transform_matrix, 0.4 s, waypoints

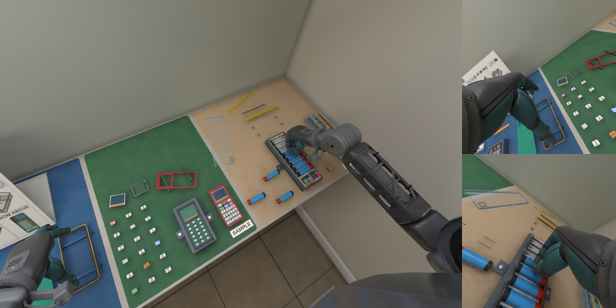R 384 -374 861, 1 0 -100, 100 -1 1, 0, tips 15 37 124, 17 50 124, 7 44 69, -10 41 61. L 368 311 979, 0 1 -100, -100 0 0, 96, tips 15 12 123, 21 -106 124, 4 -106 125, -13 -107 122. Base. Camera 184 50 1499, 39 -30 -87, -51 -86 7
right matrix: 0.007 1.000 0.009 0.384 1.000 -0.007 0.003 -0.374 0.003 0.009 -1.000 0.861; gripper: 0.000; thumb: 0.015 0.037 0.124; index: 0.017 0.050 0.124; middle: 0.007 0.044 0.069; ring: -0.010 0.041 0.061
left matrix: -0.001 -1.000 0.002 0.368 -1.000 0.001 0.005 0.311 -0.005 -0.002 -1.000 0.979; gripper: 0.096; thumb: 0.015 0.012 0.123; index: 0.021 -0.106 0.124; middle: 0.004 -0.106 0.125; ring: -0.013 -0.107 0.122
base: 0.000 0.000 0.000

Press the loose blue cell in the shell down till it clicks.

right matrix: -0.150 0.989 -0.002 0.376 0.989 0.150 0.003 -0.364 0.004 -0.002 -1.000 0.872; gripper: 0.011; thumb: 0.015 0.027 0.124; index: 0.015 0.067 0.126; middle: 0.007 0.044 0.072; ring: -0.010 0.040 0.065
left matrix: -0.001 -1.000 0.002 0.368 -1.000 0.001 0.006 0.312 -0.006 -0.002 -1.000 0.980
